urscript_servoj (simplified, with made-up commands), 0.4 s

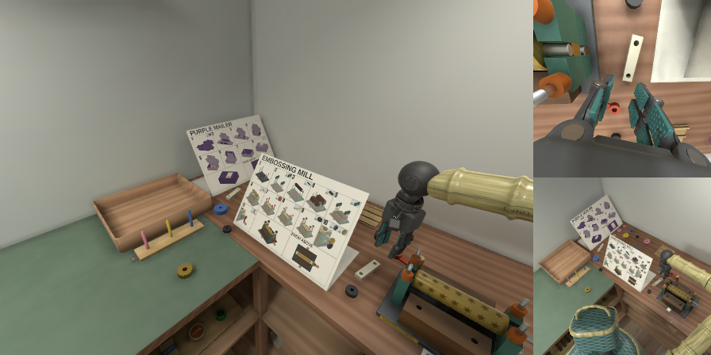R joints 109 26 72 98 105 75 -83, 749 22 101, 3 6 -100, 48 88 7, 35. Torso joints 594. Base. Camera 127 50 598, 74 48 -47, 55 -84 0
servoj([1.8989, 0.4502, 1.2630, 1.7100, 1.8344, 1.3133, -1.4536])
rq_move(175)
set_torso([0.594])
set_base([0.000, 0.000, 0.0000])

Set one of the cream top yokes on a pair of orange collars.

servoj([1.8553, 0.4175, 1.2464, 1.7628, 1.7881, 1.2513, -1.4477])
set_base([0.000, 0.000, 0.0001])
